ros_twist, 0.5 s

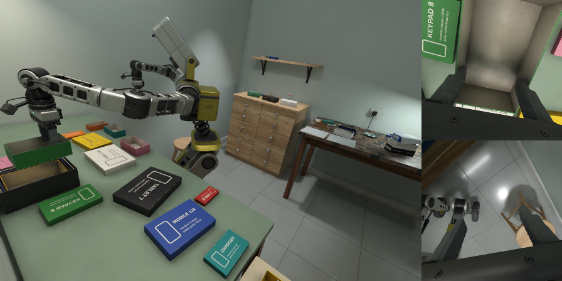R 371 -300 162, -1 1 -100, 34 -94 -1, 78. L 521 447 176, 0 0 -100, 72 -70 0, 71. Base. Camera 101 1136 526, -17 -89 -41, -98 14 11

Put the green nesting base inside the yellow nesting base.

right_twist: {linear: {x: 0.000, y: 0.000, z: 0.000}, angular: {x: 0.00, y: 0.00, z: 0.00}}
right_gripper: {position: 0.078}
left_twist: {linear: {x: 0.000, y: 0.000, z: 0.000}, angular: {x: 0.00, y: 0.00, z: 0.00}}
left_gripper: {position: 0.075}
cmd_vel: {linear: {x: -0.004, y: 0.000}, angular: {z: 0.000}}
